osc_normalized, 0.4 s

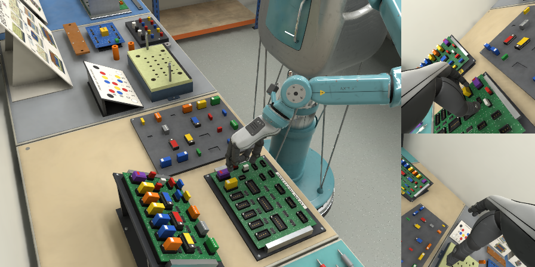R 468 70 392, 0 0 -100, 100 0 0, 96, tips 15 -12 123, 21 106 124, 4 106 125. L 472 367 65, 1 0 -100, -100 0 -1, 27, tips 15 -22 124, 13 -84 127, 7 -43 74. Base. Camera 868 944 780, -32 -67 -67, -91 42 1

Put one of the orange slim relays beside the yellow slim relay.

[0.000, 0.000, 0.000, 0.000, 0.000, 0.000, -1.00, 0.000, 0.000, 0.000, 0.000, 0.000, 0.000, 0.000, 0.000, 0.000, -0.285, -0.446, 0.002, 0.000, 0.000, 0.000, 0.56, 0.000, 0.000, 0.000, 0.010, 0.062, -0.006, 0.000, 0.000, 0.000, 0.000, 0.000, 0.000]
